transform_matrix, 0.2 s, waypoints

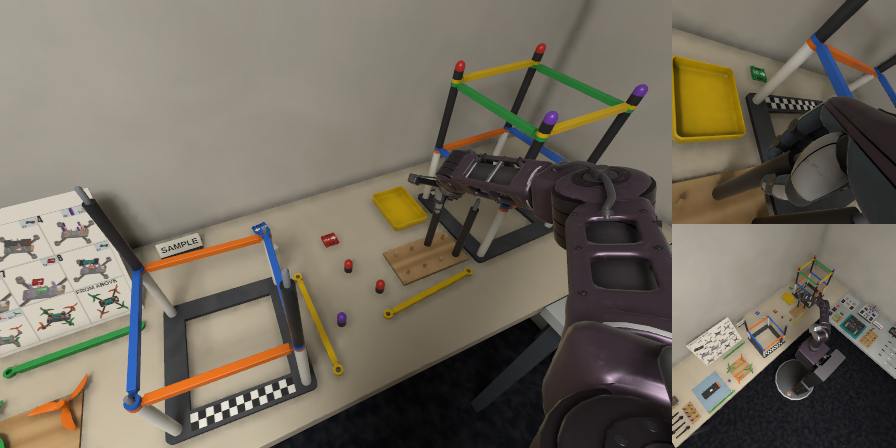R 564 -489 920, -1 0 -100, 72 -69 0, 13, tips 12 24 105, 20 48 106, 6 52 106, -8 34 53, -17 33 48. Base. Head -23 47. Camera 125 -35 1480, 63 -26 -73, -39 -92 0
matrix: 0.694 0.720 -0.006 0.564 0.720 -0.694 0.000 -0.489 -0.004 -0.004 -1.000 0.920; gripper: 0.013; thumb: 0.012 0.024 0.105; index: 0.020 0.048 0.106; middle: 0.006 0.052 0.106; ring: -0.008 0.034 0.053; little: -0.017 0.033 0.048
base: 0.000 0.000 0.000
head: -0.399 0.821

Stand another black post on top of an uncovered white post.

matrix: 0.690 0.723 -0.006 0.565 0.723 -0.690 0.001 -0.485 -0.004 -0.005 -1.000 0.944; gripper: 0.000; thumb: 0.014 0.035 0.102; index: 0.019 0.042 0.103; middle: 0.005 0.046 0.103; ring: -0.008 0.034 0.051; little: -0.017 0.033 0.047
head: -0.399 0.823
